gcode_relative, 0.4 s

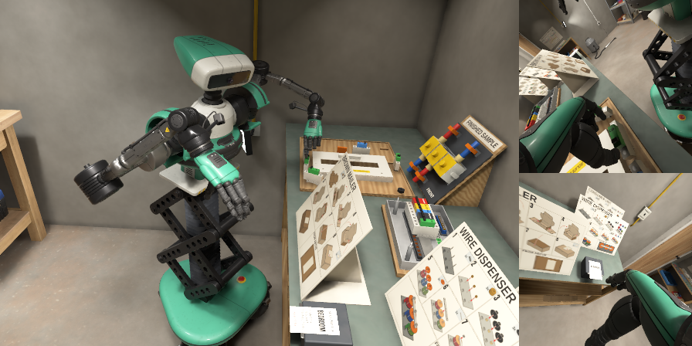R 431 -407 310, 0 0 -100, 100 0 0, 96, tips 15 -12 123, 21 106 124, 4 106 125, -13 107 122, -28 104 102. L 275 348 106, 2 0 -100, -36 93 -1, 38, tips 15 -11 125, 15 -83 126, 7 -44 74, -10 -40 66, -21 -39 60. Base. Camera 912 -1005 826, -47 73 -49, 83 56 3

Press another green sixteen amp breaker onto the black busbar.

T2 G91 G1 X2.1 Y0.2 Z-12.6 A0.0 B0.2 C0.7 S37.9
